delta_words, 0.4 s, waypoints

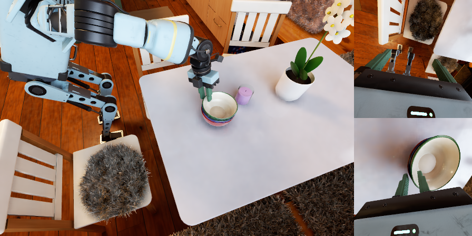R 117 562 484, 22 96 -18, 72 -29 -63, 24. L -174 335 901, 0 100 0, 32 0 -95, 110. Camera 1391, 0 83 56, 100 0 0

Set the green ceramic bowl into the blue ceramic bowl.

R left 22 up 58 away 9 tipaway 0 open 41 L right 0
